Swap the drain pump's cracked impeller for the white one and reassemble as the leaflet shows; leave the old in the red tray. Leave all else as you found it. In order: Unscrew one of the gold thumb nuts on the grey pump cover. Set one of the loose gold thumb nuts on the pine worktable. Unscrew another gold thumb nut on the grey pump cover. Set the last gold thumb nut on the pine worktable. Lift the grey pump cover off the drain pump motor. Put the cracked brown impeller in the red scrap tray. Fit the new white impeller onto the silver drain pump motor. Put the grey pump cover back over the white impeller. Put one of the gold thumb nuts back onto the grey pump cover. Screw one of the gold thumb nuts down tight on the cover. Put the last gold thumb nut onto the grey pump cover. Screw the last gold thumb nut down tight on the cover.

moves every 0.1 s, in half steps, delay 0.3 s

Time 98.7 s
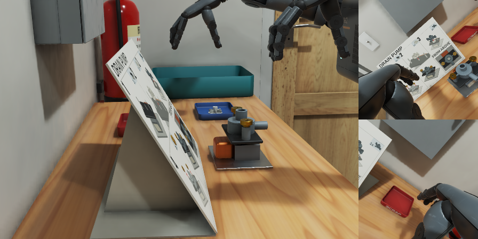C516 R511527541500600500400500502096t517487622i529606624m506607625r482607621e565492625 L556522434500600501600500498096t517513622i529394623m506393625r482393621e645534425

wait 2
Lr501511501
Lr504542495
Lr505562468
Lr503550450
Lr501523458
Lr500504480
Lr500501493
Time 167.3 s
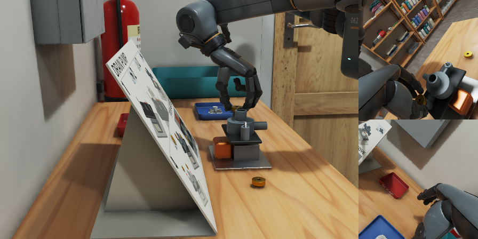C516 R522526572500600500402500481096t517487622i529606623m506607625r482607621e586494655 L533559487500600501408500539023t517473624i525435625m506433625r487460566e587493460

L503498500497464500500t502481494i499507497m500507497r500500497e502498501
L504498498500416500500i499508497m500508497r500500497
L504498498500388500500r500500497e512500479
L506496499500380500500r500500497
L504496501500378500500i499507498r500500497e537488448
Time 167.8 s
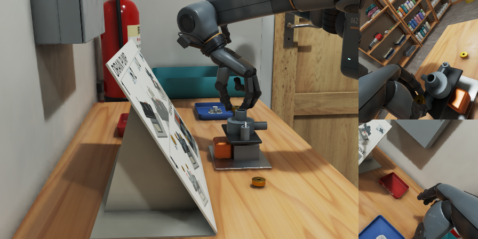C516 R522527572500600500402500481096t517487622i529606623m506607625r482607621e586494655 L532559487500600500406500533018t517471623i525438624m506436624r487460563e587493460

L504496501501378498500
L503496503501378498500r500499498
L500496503501378498500
L500496503502378501500
R500500503 L499496504502378501500i499508498r500499499
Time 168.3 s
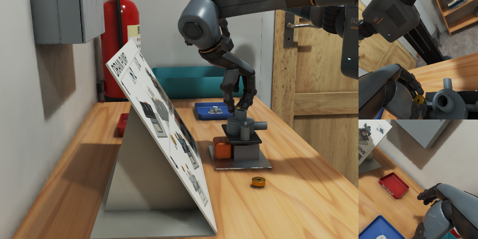C516 R522527572500600500402500481096t517487622i529606623m506607625r482607621e586494655 L533559487500600499426499433017t516470623i525438624m506436624r487460559e594492449

L499496504502388501500e582458466
L497498503502402501500
L496498502500412503500
R500500500 L495498503500428503500e534450509
L495498503502442501500
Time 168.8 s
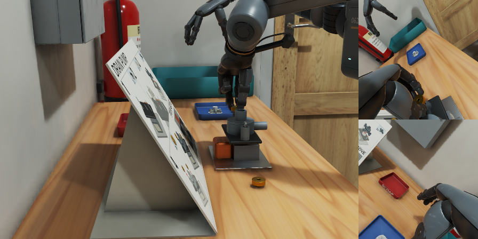C516 R522526572500600500402500481096t517487622i529606623m506607625r482607621e586494655 L534559488501600499526498403017t516470623i525437624m506436624r487458557e615485434

L495498503502448501500
L493498502499450502500
L494498501500450500500e504478514
L496500499500444500500e505520484
L496500499499436502500e502544468
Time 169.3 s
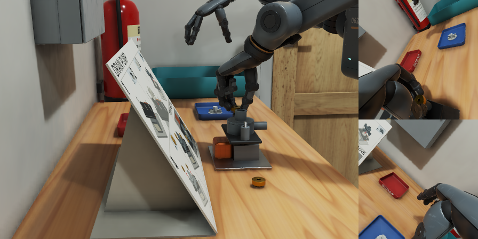C516 R522526572500600500402500481096t517487622i529606623m506607625r482607621e586494655 L533559488500600499579500438017t517471623i525438624m506436624r487458557e624472436

L495498496500432503500e493544477
R498502499 L495498496500422503500
L494498498500400500500
L494498498500384500500
R500500500 L494500498500380500500
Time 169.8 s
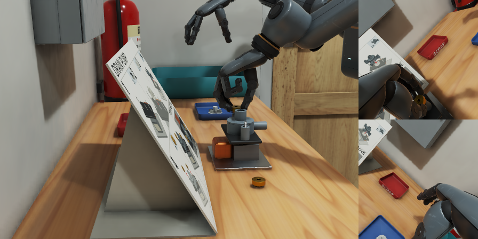C516 R522526572500600500402500481096t517487622i529606623m506607625r482607621e586494655 L533559489500600500599500487017t516471623i525438624m506437624r487458557e624475434

L494500498500380500500e415482580
L497500497500378500500
L498500499498378499500t502489498i500504499m500504499
L500500497500378497500t501499500i500501500m500501500e434514572
L501500498501402496500t501501500i500499500m500499500
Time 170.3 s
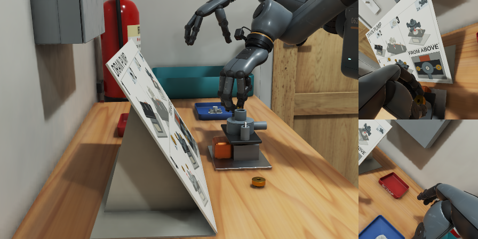C516 R522527572500600500402500481096t517487622i529606623m506607625r482607621e586494655 L532559488499600500563500577017t516471623i525439624m506437623r487458557e607473447

L502500501500448497500t501501500i500498500m500499500
Lt501501500i500497500m500498500
Lt500502500i500497500m500498500
Lt500506500i501492500m500494500r500501503
Lr500501505
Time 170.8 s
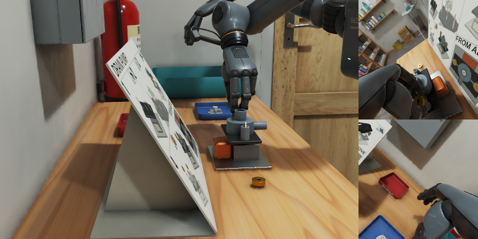C516 R522527572500600500402500481096t517487622i529606623m506607625r482607621e586494655 L531559487499600499479501598021t516473623i525437624m506434624r487458557e593476462

R499500502 L499500502r500501505
R500500500 L500500500t501501500i500498500r500501506
Lm500499500
L501498498500522500500r500500503
L500498500500568500500e532482467
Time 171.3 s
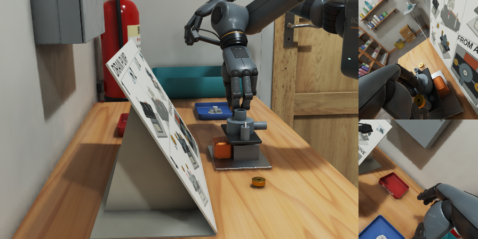C516 R522527572500600500402500481096t517487622i529606623m506607625r482607621e586494655 L531559488499600499478501598034t516479623i526429624m506428624r487459562e593476462

L500496500500606500500r500500501
L501496498500620500500m500497501e568486429
L500498497500620500500m500496501
L500498500500620500500m500499500e584508419
L503496500500622500500
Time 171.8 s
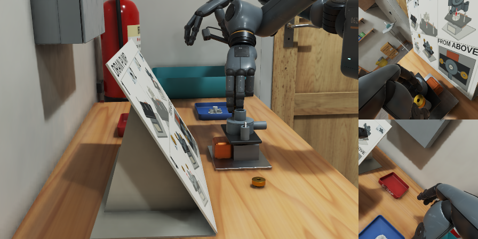C516 R522527572500600500402500481096t517487622i529606623m506607625r482607621e586494655 L531558488500600499522501598033t517479623i526428624m506430624r487460566e599473456

L504498501502622501500e588524432
L506500499502612501500
R500498500 L503498500500592503500
L500500500502578501500e526498490
L502500501501572498500
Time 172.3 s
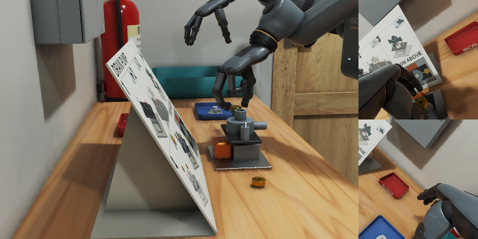C516 R522527572500600500402500481096t517487622i529606623m506607625r482607621e586494655 L532558489501600499597499523035t517479623i526428624m506427624r487460567e619476436

L501498498500566500500
L501498498500562500500e495522491
R500500500 L501500498500562500500e489546481
L504502495500566500500e485554480
L504500495500576500500e471566485
